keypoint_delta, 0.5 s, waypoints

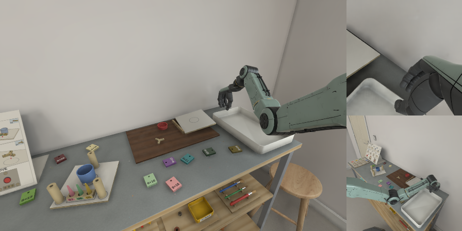R 311 423 908, 0 100 0, -40 0 92, 30, tips 20 32 148, 27 80 150, 6 81 150, -16 81 145. Base. Camera 500, -2 46 89, 100 5 0

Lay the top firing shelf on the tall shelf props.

R500534501495500511504500489t500506500i500495500m500494500r500493500
